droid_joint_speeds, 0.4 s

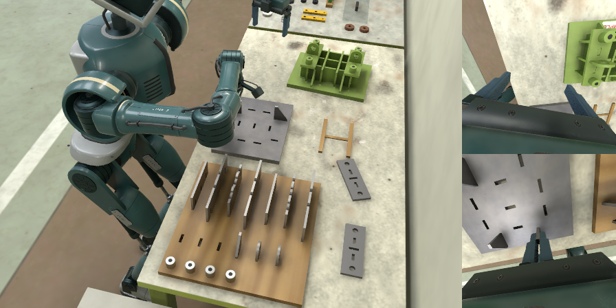R joints 99 8 -95 109 -83 83 101, 322 46 923, 0 0 -100, 0 -100 0, 5. L joints 0 115 2 108 -66 85 -94, 360 440 1019, -1 1 -100, 93 -36 -1, 110. Torso joints 343. Base. Camera 589 -1012 1875, -17 68 -71, 97 25 0

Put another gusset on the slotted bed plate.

[-0.03, -0.01, -0.04, -0.01, -0.04, -0.03, 0.00, 1.00, 0.00, 0.00, 0.00, 0.00, 0.00, 0.00, 0.00, 0.00, 0.000, 0.000, 0.000, 0.000]
